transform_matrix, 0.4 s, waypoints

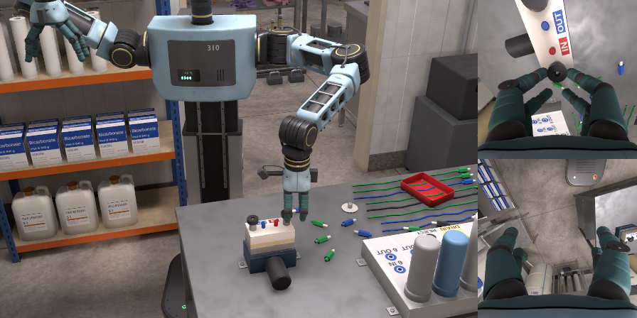R 363 -330 490, 0 0 -100, 0 100 0, 112, tips 19 -66 131, 19 66 131, -19 66 131, -19 -66 131. L 548 256 146, 0 0 -100, -100 1 0, 25, tips 18 20 131, 19 -21 131, -19 -15 131, -19 16 131. Base. Camera 1599 171 908, -86 -4 -50, -3 100 -2
right matrix: -1.000 0.000 -0.002 0.363 0.000 1.000 0.000 -0.330 0.002 0.000 -1.000 0.490; gripper: 0.112; thumb: 0.019 -0.066 0.131; index: 0.019 0.066 0.131; middle: -0.019 0.066 0.131; ring: -0.019 -0.066 0.131
left matrix: -0.013 -1.000 -0.003 0.548 -1.000 0.013 -0.001 0.256 0.002 0.003 -1.000 0.146; gripper: 0.025; thumb: 0.018 0.020 0.131; index: 0.019 -0.021 0.131; middle: -0.019 -0.015 0.131; ring: -0.019 0.016 0.131
base: 0.000 0.000 0.000

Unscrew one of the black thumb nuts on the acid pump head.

right matrix: -1.000 0.000 -0.001 0.363 0.000 1.000 0.000 -0.330 0.001 0.000 -1.000 0.490
left matrix: 0.021 -1.000 -0.004 0.547 -1.000 -0.021 -0.001 0.256 0.001 0.004 -1.000 0.146; gripper: 0.006; thumb: 0.018 0.004 0.126; index: 0.019 0.005 0.121; middle: -0.019 0.005 0.122; ring: -0.019 -0.004 0.122
